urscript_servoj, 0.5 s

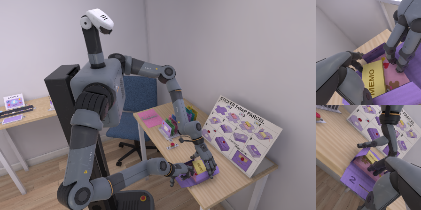R joints -15 47 -43 115 -11 -30 41, 403 -163 18, 17 3 -98, 88 45 17, 96, tips 17 -13 122, 29 107 123, 6 107 124, -13 40 67. L joints 75 22 -119 77 28 -11 73, 523 -98 18, -4 -1 -100, -53 85 1, 96, tips 17 31 113, 32 -131 109, 6 -101 124, -17 -99 121. Torso joints 765. Base. Camera 299 -827 852, 0 86 -50, 100 -3 -5
servoj([-0.2665, 0.8247, -0.7517, 2.0069, -0.1952, -0.5246, 0.7185]) # right
rq_move(0) # right
set_thumb([0.017, -0.013, 0.122]) # right
set_index([0.029, 0.107, 0.123]) # right
set_middle([0.006, 0.107, 0.124]) # right
set_ring([-0.013, 0.040, 0.067]) # right
servoj([1.3062, 0.3763, -2.0717, 1.3441, 0.4933, -0.1872, 1.2671]) # left
rq_move(0) # left
set_thumb([0.017, 0.031, 0.113]) # left
set_index([0.032, -0.131, 0.109]) # left
set_middle([0.006, -0.101, 0.124]) # left
set_ring([-0.017, -0.099, 0.121]) # left
set_torso([0.765])
set_base([0.000, 0.000, 0.0000])

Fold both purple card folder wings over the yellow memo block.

servoj([-0.2589, 0.8271, -0.7559, 2.0049, -0.1851, -0.5306, 0.7175]) # right
set_middle([0.006, 0.104, 0.125]) # right
servoj([1.3104, 0.3686, -2.0845, 1.3370, 0.5064, -0.1801, 1.2669]) # left
set_thumb([0.017, 0.030, 0.113]) # left
set_index([0.033, -0.142, 0.098]) # left
set_middle([0.006, -0.093, 0.126]) # left
set_base([0.000, 0.000, -0.0001])
